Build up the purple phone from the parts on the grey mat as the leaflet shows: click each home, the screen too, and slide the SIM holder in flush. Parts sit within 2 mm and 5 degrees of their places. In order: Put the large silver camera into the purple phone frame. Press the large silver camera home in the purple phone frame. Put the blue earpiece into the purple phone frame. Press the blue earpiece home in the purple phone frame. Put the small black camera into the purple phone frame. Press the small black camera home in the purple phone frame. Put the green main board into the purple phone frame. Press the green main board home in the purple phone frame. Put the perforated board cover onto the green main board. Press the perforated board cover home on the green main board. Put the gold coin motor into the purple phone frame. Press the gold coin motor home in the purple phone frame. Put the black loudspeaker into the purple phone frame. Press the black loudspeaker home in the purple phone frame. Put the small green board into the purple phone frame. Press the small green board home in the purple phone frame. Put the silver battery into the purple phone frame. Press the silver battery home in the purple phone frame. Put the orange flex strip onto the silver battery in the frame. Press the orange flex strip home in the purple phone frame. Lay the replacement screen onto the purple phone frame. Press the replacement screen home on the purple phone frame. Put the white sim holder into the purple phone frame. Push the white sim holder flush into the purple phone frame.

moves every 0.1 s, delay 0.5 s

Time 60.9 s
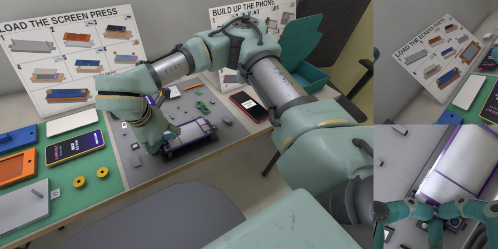C549 R482609332523594527550512414009t500489632i512506632m489506632e530547350 L383559308526506596597501474142t500582647i571459647m429459647e362561181 E473549

Rt500497500
Rt500498501m499501501
R501496499m499501501
R500490499
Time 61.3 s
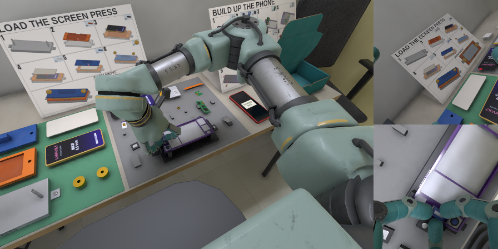C549 R482609332523594527550512414014t500486632i514507632m487507632e530547350 L383559308526506596597501474142t500582647i571459647m429459647e362561181 E473549

R497484499499500503500
R493480499497500507500
R491480499495499512500
R492484500493499515500
R494489500491499517500
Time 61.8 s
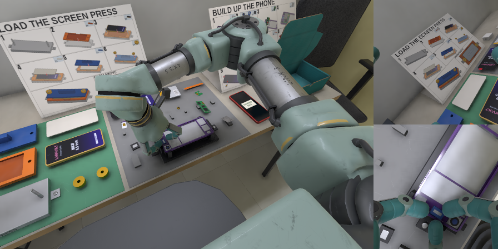C549 R482609332523594527550512414019t500482633i516508632m485508632e530546349 L383559308526506596597501474142t500582647i571459647m429459647e362561181 E473549

R495492500491499518500
R495494500491498519500
R495495499491498519500
R496496500491499519500
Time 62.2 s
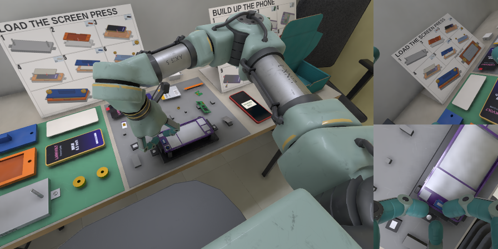C549 R479603331515596524549513414020t500482633i516508632m485509633e534545350 L383559308526506596597501474142t500582647i571459647m429459647e362561181 E473549

R496497500491499519500
R497498500492499518500
R497499500493499517500
R499500500495499513500
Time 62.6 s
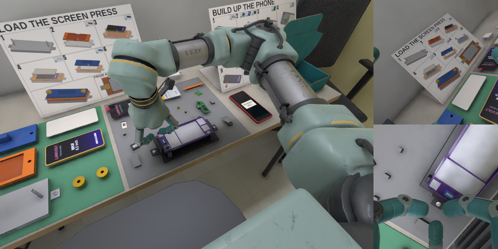C549 R476601331495599514548515413020t500482633i516508632m485509633e544553351 L383559308526506596597501474142t500582647i571459647m429459647e362561181 E473549

hold
hold
hold
hold
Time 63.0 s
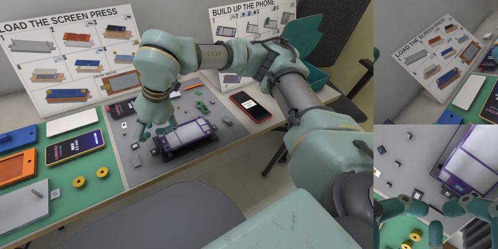C549 R474600331475597504546516413020t500482633i516509632m485509633e554562350 L383559308526506596597501474142t500582647i571459647m429459647e362561181 E473549

R501500499t500492500i507505500m492504500
R501501499t500485501i514509503m485508503
R501502499t500483507i520512513m479512513
R501502500t500481513i515509512
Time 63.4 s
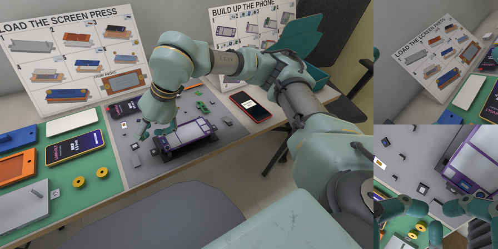C549 R473600331466594501545517412020t500482633i516509632m485509633e558565349 L383559308526506596597501474142t500582647i571459647m429459647e362561181 E473549

Ri511506509m489507509
Rt500493506
hold
hold
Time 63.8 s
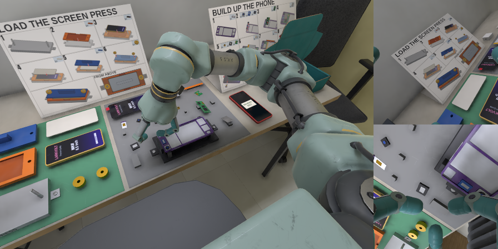C549 R473601331466594501545517412048t500469635i528516637m472516637e558566349 L383559308526506596597501474142t500582647i571459647m429459647e362561181 E473549

R501499499t500499500
Rt500499500
hold
hold
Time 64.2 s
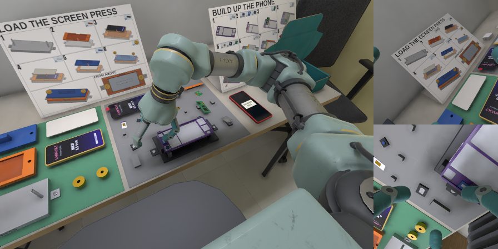C549 R473601331466594501545517412073t500456647i539522646m461523646e558566349 L383559308526506596597501474142t500582647i571459647m429459647e362561181 E473549

R501501499
R500503498
R500505498
R500505499
R501505499
R501505500
R501505500
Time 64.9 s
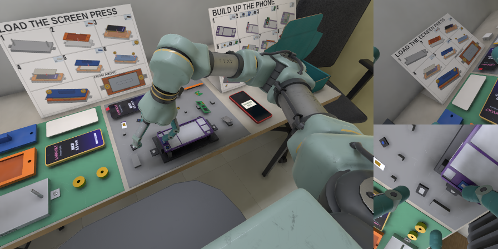C549 R473602331466594501545517412074t500455646i539522646m461523646e558566349 L383559308526506596597501474142t500582647i571459647m429459647e362561181 E473549

R501506500i501501501
R501507500
R500508499
Ri503502502
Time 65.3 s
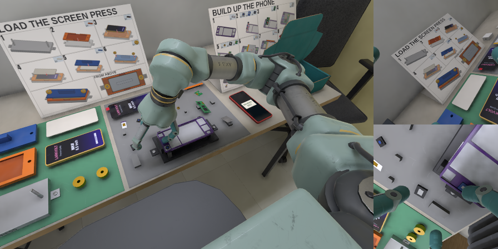C549 R473604330466594501545517412074t500455646i538522646m461523646e558568349 L383559308526506596597501474142t500582647i571459647m429459647e362561181 E473549

R500507499499500501500i504502503
Ri505503503
hold
R499506500i506504503
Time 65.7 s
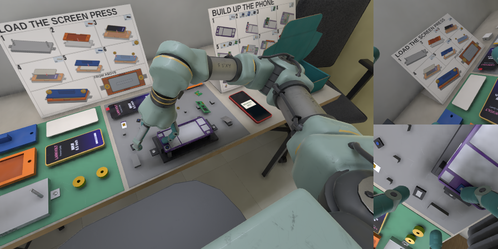C549 R473605331467594501545517412072t500455646i536521645m461523646e557568349 L383559308526506596597501474142t500582647i571459647m429459647e362561181 E473549

Ri507504504
R499501500500499502500t500507493i495497491m507496492
R498491501500498502500t500511489i491495488m510494488
R495486506502493500500t500512487i491494488m511494487
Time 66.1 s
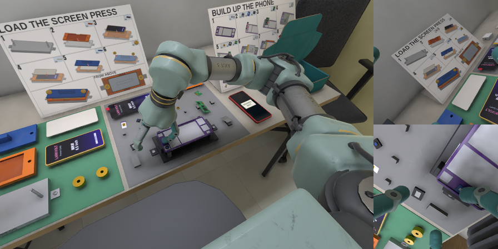C549 R473605331468595501545516412072t500455646i536520645m461523646e557568349 L383559308526506596597501474142t500582647i571459647m429459647e362562181 E473549

R492484514505486496500t500510492i491495494m510494493
R488493522507478492500i491495498m510494497
R484500529508473490500t500504499i490494499m509494499
R482505533507470489500t500503500i495497500m505497500
R481507534507469489500t500505500i496498500m505497500
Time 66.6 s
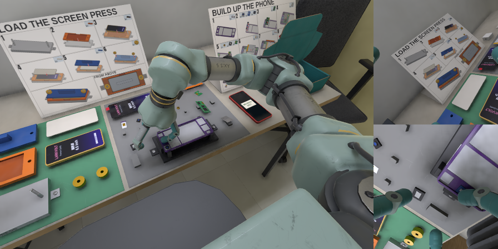C549 R473604331467594500546516413054t500464638i529517636m469518638e557567349 L383559308526506596597501474142t500582647i571459647m429459647e362561181 E473549

R481509533506468489500t500507500i498499500
R482510533505468489500t500505500m502499500
R483510531504469489500t500504500
R484510529503472490500t500500499i497498499m503499499
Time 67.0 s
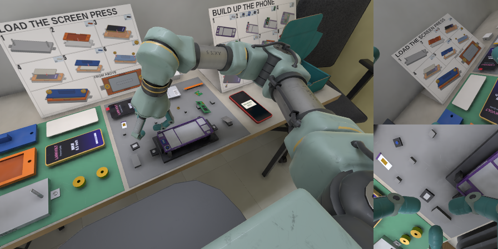C549 R469602338475597500567517427032t500473633i519511633m480511633e549559351 L383559308526506597597501474142t500582647i571459647m429459647e362561181 E473549

R486510525502476492500t500504497i493496496m507496496
R489510521502480493500t500501499i498499499m502499499
R493508515501485496500t500501501i502501501m498501501
R497505508
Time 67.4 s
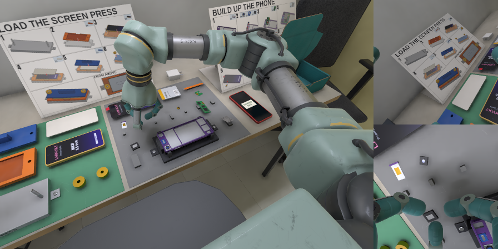C549 R463606349488599499589510456023t500479633i516510632m484509633e538552351 L383559308525506597597501474142t500582647i571459647m429459647e362561181 E473549

hold
hold
hold
hold
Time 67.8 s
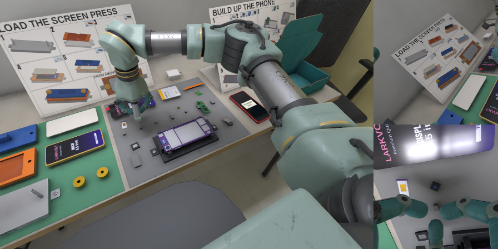C549 R458609357499600499598501482016t500482631i512507630m488507631e529549349 L383559307526506596597501474142t500582647i571459647m429459647e362561180 E473549

R502493500500500494500t500492500i508504500m492504500
R502488500499500488500t500485502i515509504m485509504
R502485500498500481500t500483508i521512514m479512514
R502486499498500476500t500483513i517510513m483510513
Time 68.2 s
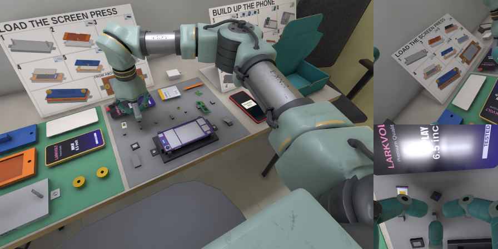C549 R458611359499600499599500487021t500481633i516509632m485509633e528549349 L383559307526506596597501474142t500582647i571459647m429459647e362561181 E473549

R503488499497500472500
R504490499497500471500
R504492499497500473500
R504494500498500476500
R503497499499500481500t500498500
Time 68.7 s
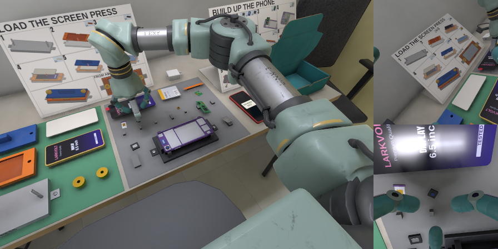C549 R458608359513599498598487487057t500465638i533519642m467519642e518543346 L383559307526506596597501474142t500582647i571459647m429459647e362561180 E473549

R503499499499500486500
R502500499500500491500
Rt500499500
hold
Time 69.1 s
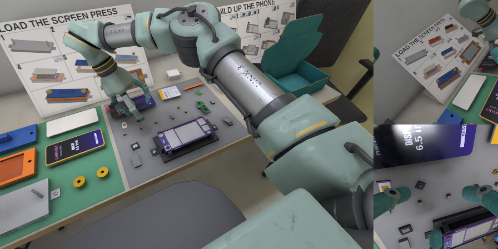C549 R460605359543590494589457488072t500457646i539522646m461522646e498539337 L383559307525506597597501474142t500582647i571459647m429459647e363561181 E473549

hold
hold
hold
hold
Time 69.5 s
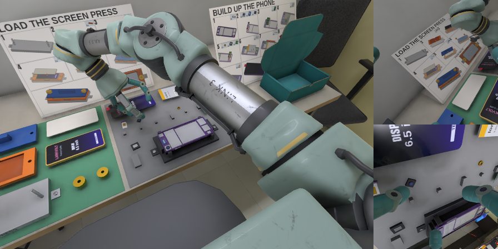C549 R461605359557582493581443489074t500456647i539522646m461522646e489541330 L383559307526506596597501474142t500582647i571459647m429459647e363561181 E473549

R503500498
R503500497
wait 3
R503504499499500501500
R503509499
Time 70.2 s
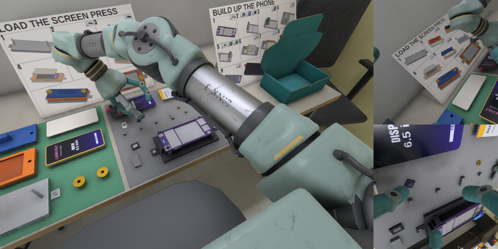C549 R461605359557582493581442489074t500455647i539522646m461522646e489541330 L383559307526506596597501474142t500582647i571459647m429459647e363561181 E473549

R504513499
R505513499
R507509499
R510505498
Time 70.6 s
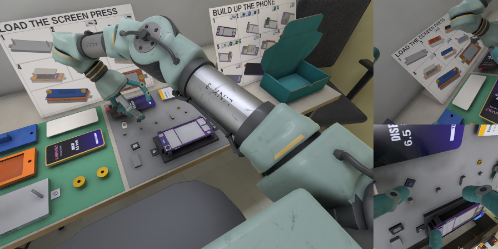C549 R461605359557582493581442489074t500455647i539522646m461522646e489541331 L383559307526506596597501474142t500582647i571459647m429459647e363561181 E473549

R513501497
R515499497
R515498497
R513498498
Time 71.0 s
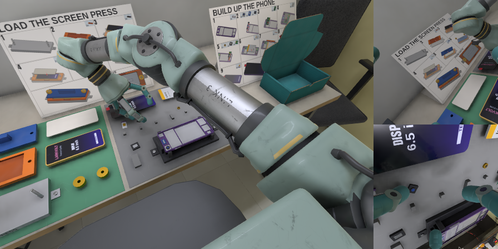C549 R462609359557582492581443489074t500455647i539522646m461522646e490544332 L383559307526506596597501474142t500582647i571459647m429459647e363561181 E473549

R509499498
R506499499
hold
hold
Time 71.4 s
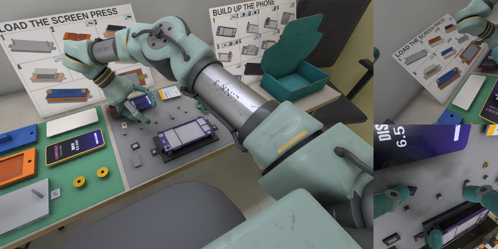C549 R466610358557582492581443489074t500455646i539522646m461522646e495542335 L383559307526506596597501474142t500582647i571459647m429459647e363561181 E473549

hold
hold
hold
hold
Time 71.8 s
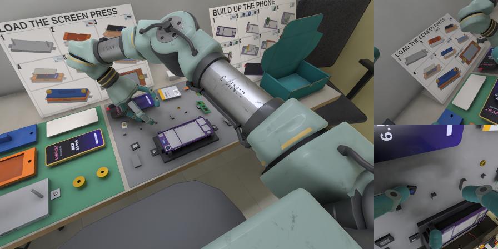C549 R468610358557582492581443489074t500455646i539522646m461522646e497541337 L383559307526506596597501474142t500582647i571459647m429459647e363561181 E473549

hold
R501499500
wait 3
R501496499501499507500t500504496i495497495m505497495
R500494499502499515500t500509492i488493486m511493486
R499494500503500524500t500512488m511494487e552499527
R498497500503500530500t500512490i491495492m509495492
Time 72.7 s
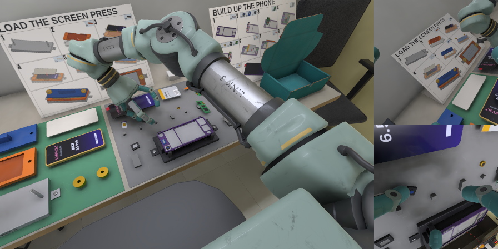C549 R467610358557582492581443489074t500455646i539522646m461522646e497542336 L383559307526506596597501474142t500582647i571459647m429459647e363561181 E473549

R498501500503501533500t500508494i491495498m509495498
R497502500504501533500t500505498i490494500m510494500
R497503499503501529500t500503499i495497500m505497499
R497502499503500524500t500505499i495497499m505497499
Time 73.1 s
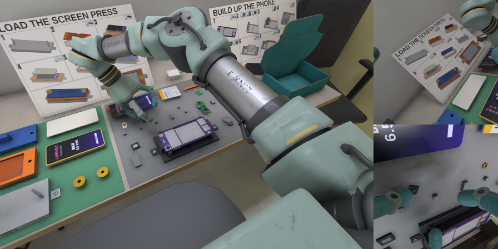C549 R467609358547588494588453489051t500464639i528516635m472516635e505540341 L383559307526506596597501474142t500582647i571459647m429459647e363561181 E473549

R499501499502500515500t500506500
R500501500501500508500t500505500
Rt500504500
Rt500500499i498499499m502499499
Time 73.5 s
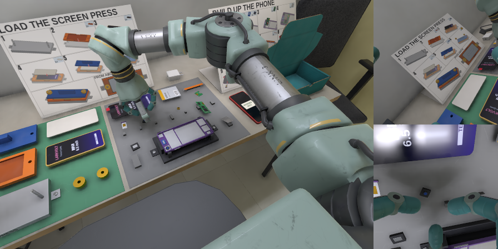C549 R464611358513599498598487487031t500473633i519511633m481511633e526546349 L383559307526506596597501474142t500582647i571459647m429459647e362561180 E473549

Rt500504497i492496496m508496496
Rt500501499i498499499m502499499
R502501499500498500500t500505498i495497497m505497497
R501506500500494500500t500500502i504502503m496502503
